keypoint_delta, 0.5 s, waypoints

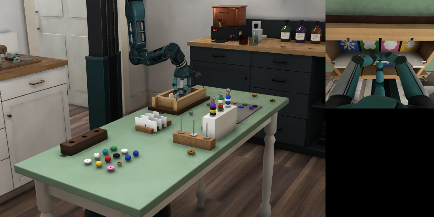R 84 585 2098, -9 100 4, -89 -6 -45, 0, tips 0 -6 151, 6 3 152, -10 6 153. Base. Camera 644, -1 30 95, 100 2 0

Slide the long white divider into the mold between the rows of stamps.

R499501499521501511481499491t500486501i512507501m493505499 B500500500
